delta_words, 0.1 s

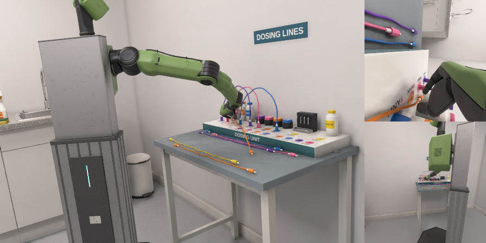R 252 341 1703, 48 58 66, -81 0 59, 11, tips 15 28 125, 15 65 125, 7 43 74, -10 40 66. Base. Camera 1220, -2 19 98, 100 9 0

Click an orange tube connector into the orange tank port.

R left 5 up 3 near 5 ccw 3 tipleft 1t500501500i500500500m500500500r500500499
